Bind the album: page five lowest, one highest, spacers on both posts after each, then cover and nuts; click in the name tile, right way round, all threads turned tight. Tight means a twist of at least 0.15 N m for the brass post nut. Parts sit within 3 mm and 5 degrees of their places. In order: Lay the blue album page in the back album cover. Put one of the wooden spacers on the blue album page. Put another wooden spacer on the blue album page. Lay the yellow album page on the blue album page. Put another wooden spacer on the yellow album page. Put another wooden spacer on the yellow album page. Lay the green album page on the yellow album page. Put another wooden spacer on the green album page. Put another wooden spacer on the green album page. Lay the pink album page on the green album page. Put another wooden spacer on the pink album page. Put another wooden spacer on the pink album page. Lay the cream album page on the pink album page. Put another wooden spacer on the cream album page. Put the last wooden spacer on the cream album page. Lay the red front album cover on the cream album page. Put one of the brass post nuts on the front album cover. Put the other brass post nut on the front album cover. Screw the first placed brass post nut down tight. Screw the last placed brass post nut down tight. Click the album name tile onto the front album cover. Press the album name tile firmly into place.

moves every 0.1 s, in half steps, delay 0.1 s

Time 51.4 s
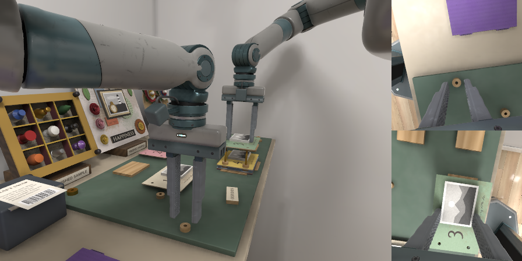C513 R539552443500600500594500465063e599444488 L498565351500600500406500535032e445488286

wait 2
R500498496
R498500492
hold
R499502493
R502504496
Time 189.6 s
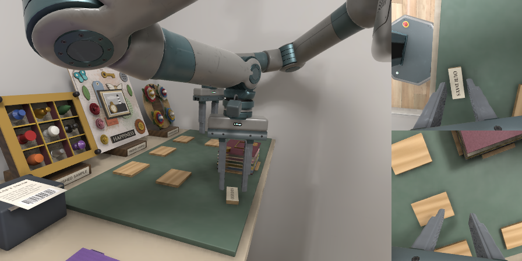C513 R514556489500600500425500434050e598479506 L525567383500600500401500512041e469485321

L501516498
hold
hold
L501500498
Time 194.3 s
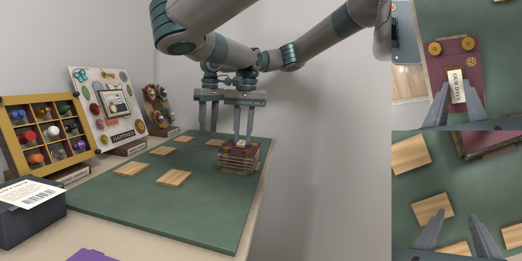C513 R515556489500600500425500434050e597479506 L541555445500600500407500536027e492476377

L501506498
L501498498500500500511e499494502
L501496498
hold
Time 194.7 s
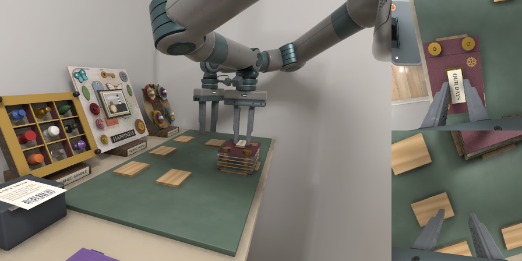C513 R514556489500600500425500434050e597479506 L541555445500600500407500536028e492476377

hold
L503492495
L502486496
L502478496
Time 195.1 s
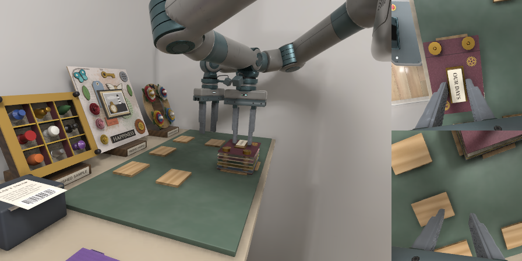C513 R515556489500600500425500434050e597479506 L541555445500600500407500536038e492475377

L501480498
hold
hold
L499496497500500500462
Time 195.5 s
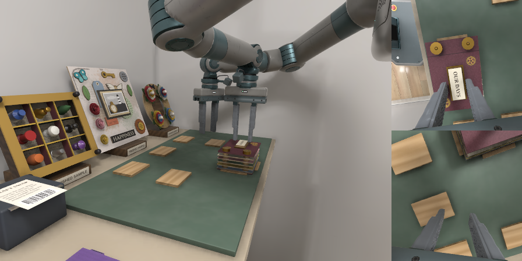C513 R514556489500600500425500434050e597479506 L541552445500600500407500536038e492474377

hold
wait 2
L502498496
hold
hold
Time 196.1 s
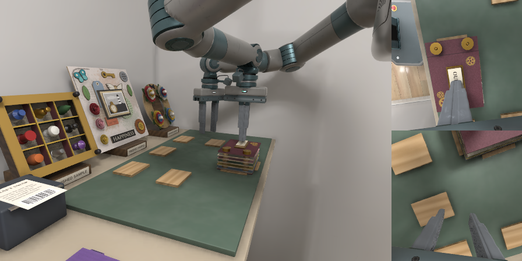C513 R514556489500600500425500434050e597479506 L541552445500600500407500536000e492473377

hold
hold
L500498496
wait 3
L501506498
L501514498
L501518498
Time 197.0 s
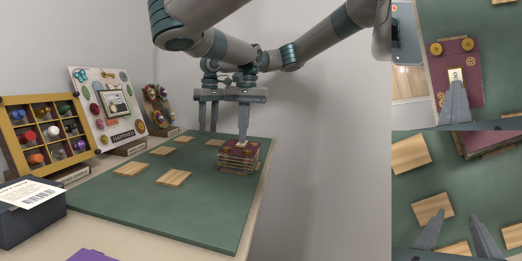C513 R514556489500600500425500434050e597479506 L541552445500600500407500536000e491474377

L499518497
L499516497
L499520497
hold
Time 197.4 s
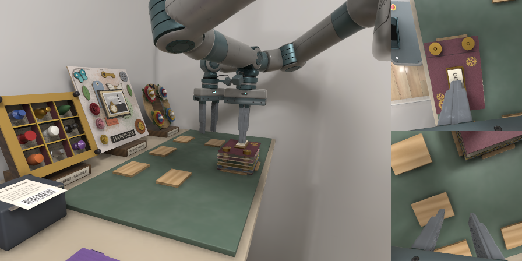C513 R515556489500600500425500434050e597479506 L541554445500600500407500536000e492475377

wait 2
L500522496
hold
L500524496
L500528496
L500530496
L500532496
hold
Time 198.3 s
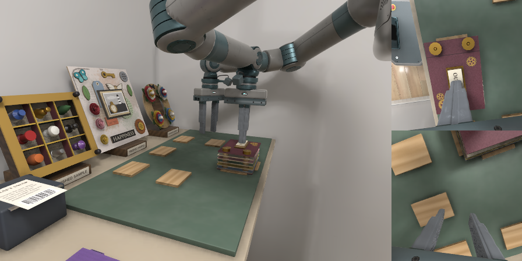C513 R515556488500600500425500434050e597479506 L541554445500600500407500536000e492475377

hold
hold
L500534496
L500536496
hold
L500540496
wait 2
L500520496
L500500496
L500490496
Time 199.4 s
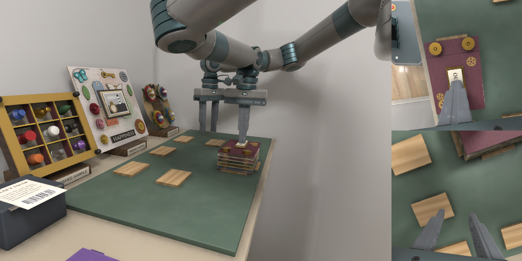C513 R515556488500600500425500434050e597479506 L541554445500600500407500536000e492475377

L500484496500500500540
L500484496502500501540
L503486495502500501535
hold
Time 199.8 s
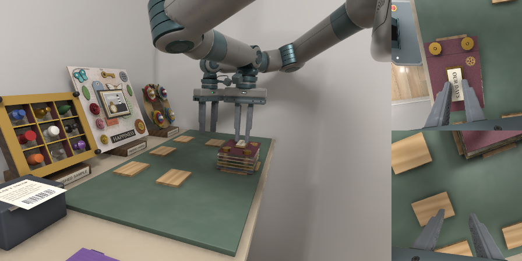C513 R514556489500600500425500434050e597479506 L541553445500600500407500536037e492474377

L501498498
L501508498
L501518498
L502518496
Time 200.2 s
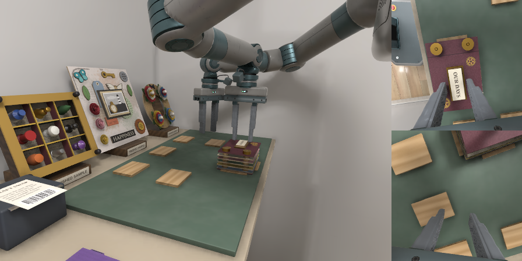C513 R514556489500600500425500434050e597479506 L541552445500600500407499536041e491474377

L502514496
hold
hold
L499500497
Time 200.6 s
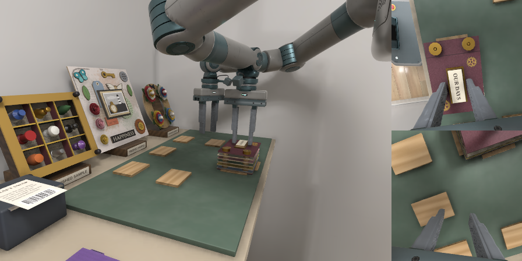C513 R514556489500600500425500434050e597479506 L541555445500600500407500536041e492476377

L499498497500500500476
hold
hold
hold
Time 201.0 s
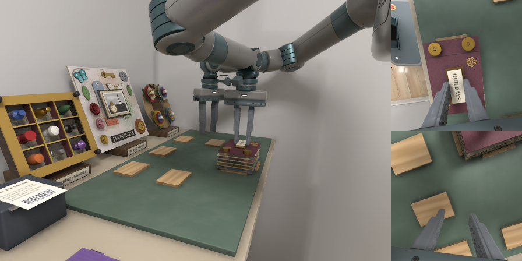C513 R514556489500600500425500434050e597479506 L541555445500600500407500536027e492476376

hold
hold
hold
hold
hold
L502496496
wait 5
L502494496
hold
hold
L499494497
hold
hold
hold
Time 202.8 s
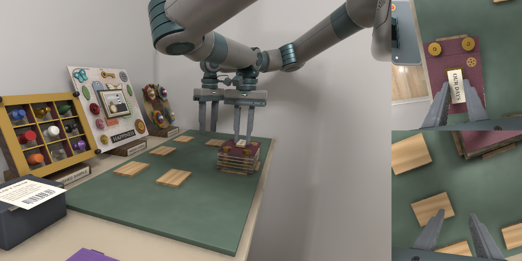C513 R514556489500600500425500434050e597479506 L541555445500600500407500536027e492476376

L502496496500500500511
L502498496
hold
hold
hold
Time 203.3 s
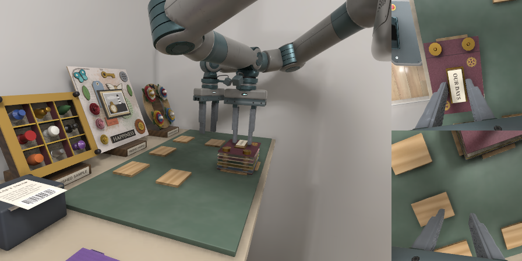C513 R514556489500600500425500434050e598479506 L541554445500600500407500536038e492475376

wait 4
L501500498
hold
hold
hold
L500484496e495486502
L498464495
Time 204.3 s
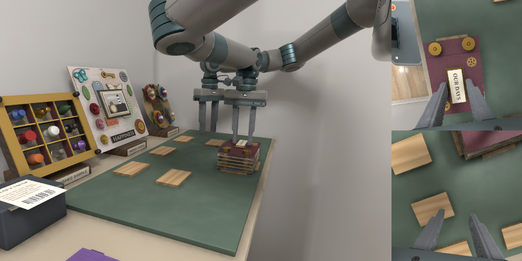C513 R514556489500600500425500434050e597479506 L541555445500600500407500536038e492476376

L491430486
L479404475500500500540
L459392453500500500540
L439398431500500500540
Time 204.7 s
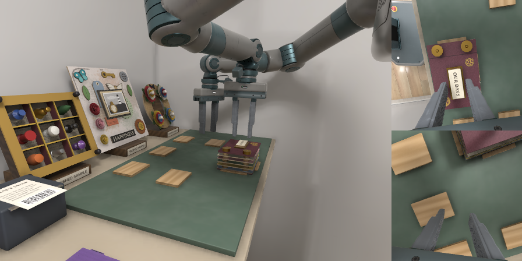C513 R514556489500600500425500434050e597479506 L540547444500600500407500536039e489470376

L423416411
L411434398
L407456394e424464387
L410472397
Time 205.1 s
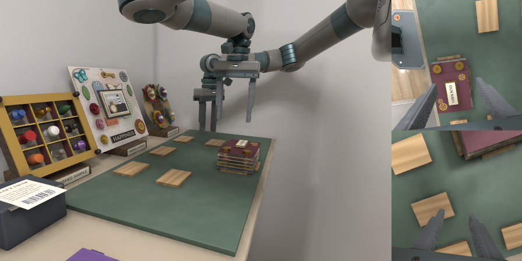C513 R514556489500600500425500434050e597479506 L529532432500600501407499536079e477462364

L427488416
L447498438
L471504462
hold
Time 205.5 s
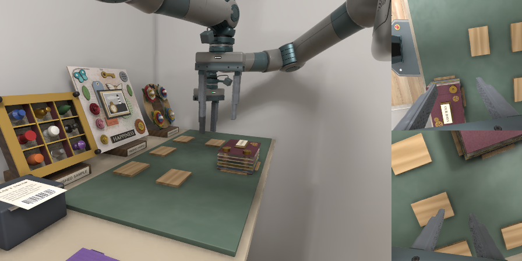C513 R514556489500600500425500434050e598479506 L516529418500600501407500536079e468459348

hold
hold
hold
hold
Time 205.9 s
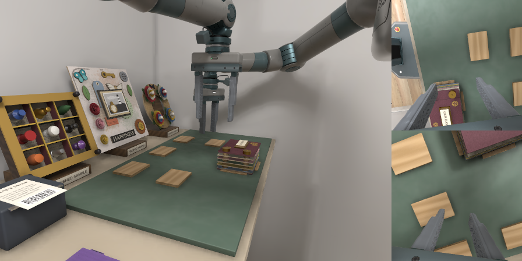C513 R514556489500600500425500434050e598479506 L515530416500600500407500536079e467459345

L499498497
hold
hold
hold
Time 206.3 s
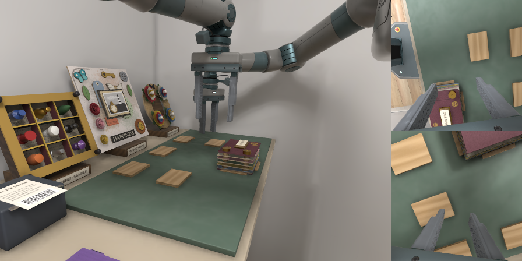C513 R514556489500600500425500434050e598479506 L514530416500600500407500536079e467459345

hold
hold
hold
hold
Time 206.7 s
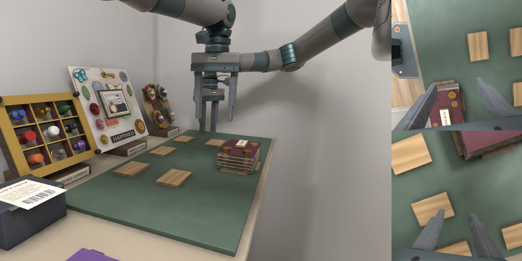C513 R514556489500600500425500434050e598479506 L514530416500600500407500536079e467459345

done
